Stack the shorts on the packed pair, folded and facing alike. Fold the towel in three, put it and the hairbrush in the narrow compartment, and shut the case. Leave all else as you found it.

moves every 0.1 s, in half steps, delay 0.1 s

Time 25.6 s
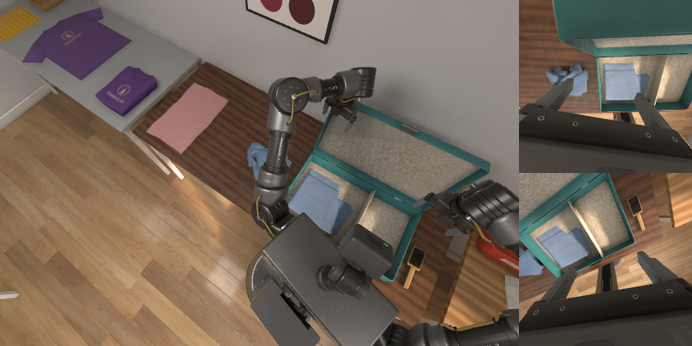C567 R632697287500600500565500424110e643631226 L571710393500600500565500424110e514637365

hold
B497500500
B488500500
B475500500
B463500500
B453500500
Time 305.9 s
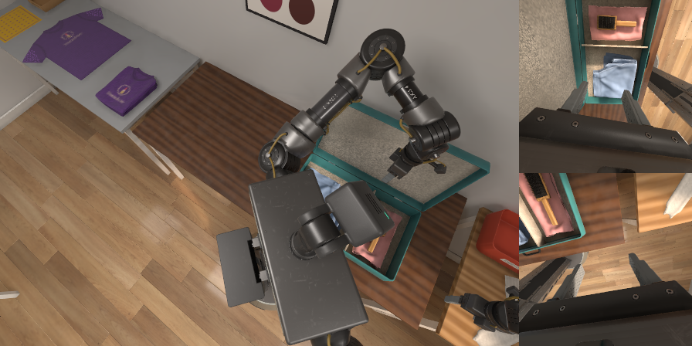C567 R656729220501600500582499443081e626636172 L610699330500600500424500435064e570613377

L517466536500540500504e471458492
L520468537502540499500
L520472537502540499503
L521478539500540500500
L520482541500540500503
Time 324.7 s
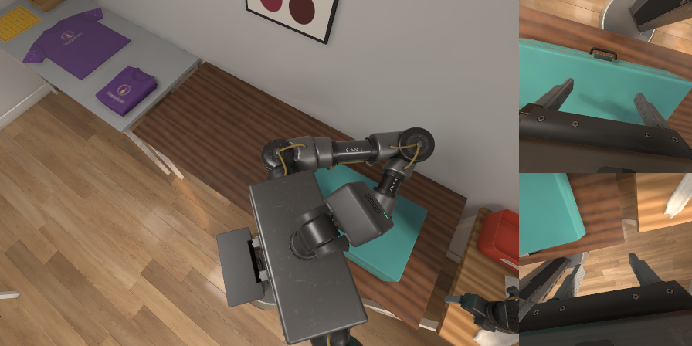C567 R657729220501600500582499443081e626636172 L574750288501600501418501557110e602656332

L508446556498500501500
L507458547
L506470536
L504484521
hold
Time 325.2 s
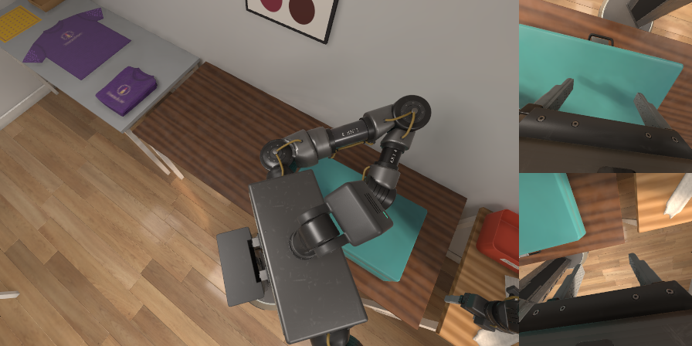C567 R656729220501600500582499443081e626636172 L575739301501600500418501557110e598644349

hold
hold
hold
hold
hold
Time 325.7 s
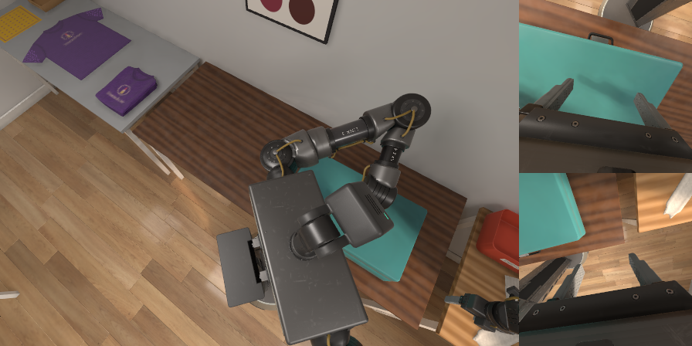C567 R657729220501600500582499443081e626636172 L575739301500600500418500557110e597644351

hold
hold
hold
hold
hold
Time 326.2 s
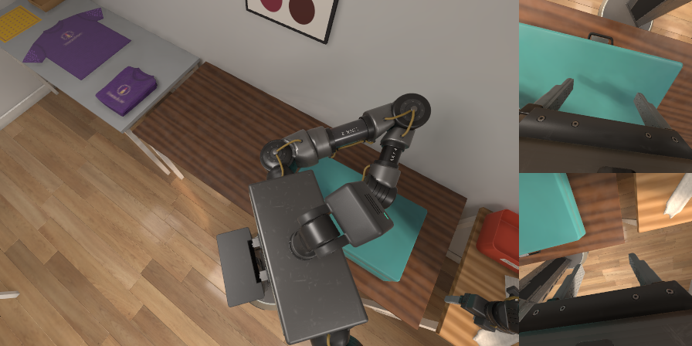C567 R657729220501600500582499443081e626636172 L575739301500600500418500557110e597644351

hold
hold
hold
hold
hold
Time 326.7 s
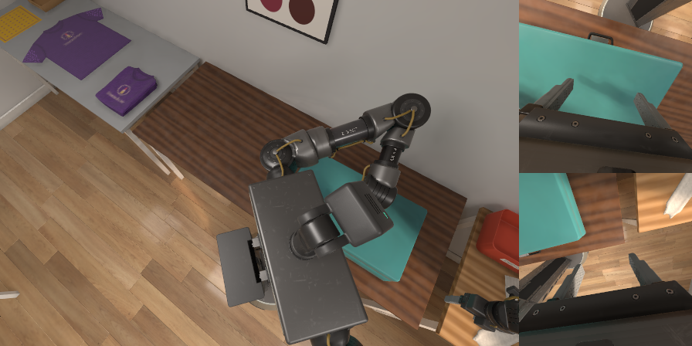C567 R657729220501600500582499443081e626636172 L575739301500600500418500557110e597644351

done
